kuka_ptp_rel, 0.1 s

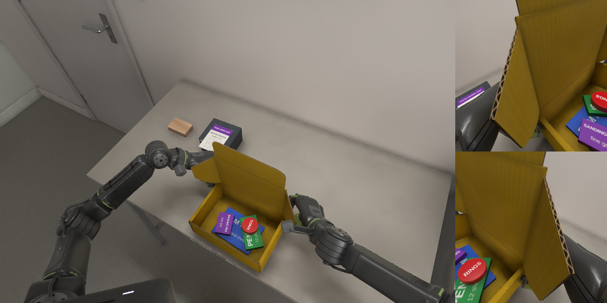R joints 98 63 -115 126 -140 37 -88, 463 -148 72, 8 43 -90, 99 8 12, 40, tips 14 19 124, 23 74 125, 6 75 125, -10 40 66, -21 40 59. L joints 51 37 -44 94 79 -62 9, 528 81 73, -15 -42 -90, -80 58 -14, 41, tips 15 -19 124, 24 -75 126, 6 -74 125, -10 -40 66, -22 -39 59. Torso joints 388. Base. Camera 93 -150 874, 55 24 -80, 29 -95 -9

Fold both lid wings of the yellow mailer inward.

R: PTP_REL {A1 0.33, A2 -0.19, A3 -0.33, A4 -1.95, A5 1.45, A6 -1.47, A7 -1.79}
R: GRIP(40.1)
L: PTP_REL {A1 1.08, A2 -1.68, A3 -0.35, A4 -2.49, A5 -0.18, A6 -0.10, A7 -0.79}
L: GRIP(40.4)
